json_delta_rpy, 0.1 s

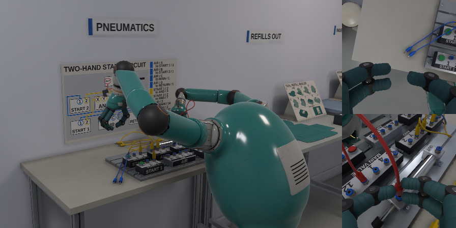R 503 -137 959, -41 65 -63, 84 54 1, 6, tips 0 -13 130, 12 11 131, -12 11 131. L 347 421 1101, 28 0 -96, 0 -100 0, 21, tips 0 20 130, 12 -19 131, -12 -18 130. Base. Camera -709 1297 1489, 64 -73 -24, -75 -66 2

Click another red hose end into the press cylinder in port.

{"right": {"position": {"x": 0.3, "y": -0.1, "z": -2.9}, "grip": 0.00}}
